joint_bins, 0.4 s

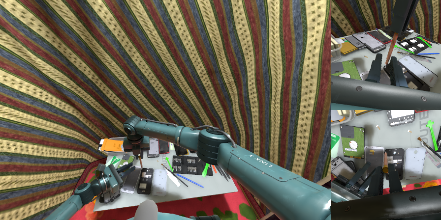R joints 63 -7 -83 51 64 -82 58, 490 73 391, -1 0 -100, 1 -100 0, 12. L joints 9 31 -38 73 141 -33 62, 472 119 333, 56 -80 -21, -82 -57 1, 17. Torso joints 13. Base. Camera 115 -10 954, 79 -9 -61, -12 -99 0

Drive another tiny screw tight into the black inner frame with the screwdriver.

131 127 122 126 134 132 129 0 128 128 128 128 128 128 128 40 128 128 128 128
